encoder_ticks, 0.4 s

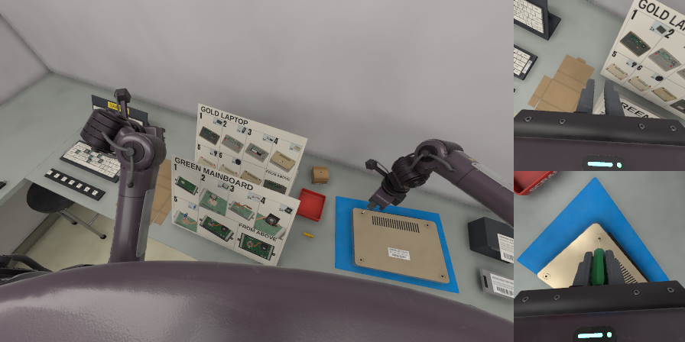R joints 43 58 -63 81 -71 -21 -125, 452 -365 123, 0 0 -100, 75 -66 0, 18. L joints 4 9 1 123 67 -95 122, 494 330 330, 56 6 -83, 10 -99 0, 14. Torso joints 917. Base. Camera 123 6 813, 52 5 -85, 9 -100 0
2538,2705,1328,2972,1241,1814,631,18,2091,2149,2054,3442,2805,968,3439,14,917,0,0,2048

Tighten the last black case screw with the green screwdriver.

2481,2682,1418,2954,1213,1776,1213,0,2092,2150,2053,3442,2805,967,3441,14,917,0,0,2048
